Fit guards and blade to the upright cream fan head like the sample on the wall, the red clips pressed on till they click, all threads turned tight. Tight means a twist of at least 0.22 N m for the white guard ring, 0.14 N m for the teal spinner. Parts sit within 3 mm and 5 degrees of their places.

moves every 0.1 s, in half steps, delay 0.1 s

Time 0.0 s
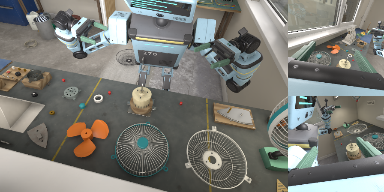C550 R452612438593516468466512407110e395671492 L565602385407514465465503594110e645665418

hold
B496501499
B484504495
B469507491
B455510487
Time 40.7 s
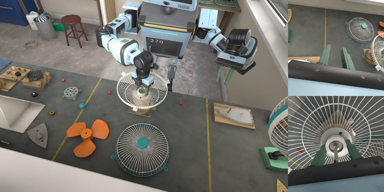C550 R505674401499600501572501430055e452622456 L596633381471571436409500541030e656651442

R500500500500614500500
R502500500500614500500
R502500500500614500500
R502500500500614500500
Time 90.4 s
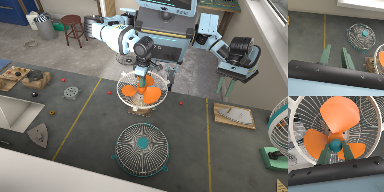C550 R505657400499600500462500408032e442604445 L591633363471571436409500542030e652651424

R507500496500612498500e509478504
R507500496500612498500e510474506
R507500496500612498500e510476506
R505500497500614498500
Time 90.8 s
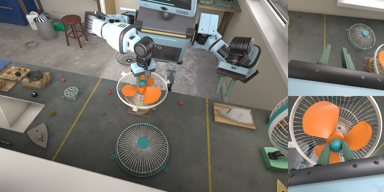C550 R505657400499600500406499466032e444600446 L591633363471571436409500542030e652651424

R505500495500612498500
R505500495500614498500
R505500495500612498500
R505500495500612498500e513472509
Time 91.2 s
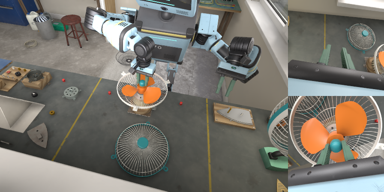C550 R505657400499600501411498546032e445596448 L591633363471571436409500542030e652651424

R505500495498614499500
R503500495498612499500
R503500495500614498500
R503500495500612498500
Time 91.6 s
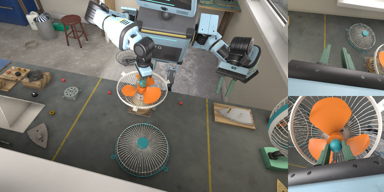C550 R504657400499600501475499597032e447591450 L591633363471571436409500542030e652651424

R503500495498604500500
R503500495498566500500e515478509
R503500495498526499500
hold
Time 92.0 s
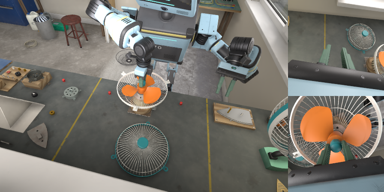C550 R504657400499600501534499594032e450586451 L591633363471571436409500542030e652652424

hold
R503500495498498499512
hold
R501500498500500500500
